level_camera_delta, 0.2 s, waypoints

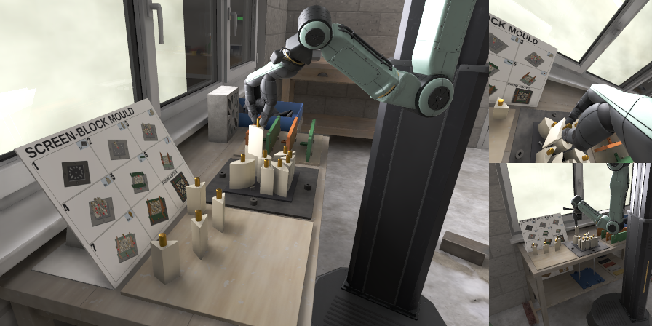R 44 232 835, -4 100 3, -67 -4 74, 0, tips 20 42 148, 22 69 150, 8 54 76, -13 51 68. Base. Camera 466, 1 40 92, 100 -2 0

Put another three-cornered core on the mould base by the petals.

R511500567502518500500t502516495i503484494m500499500r500500500 B500500500
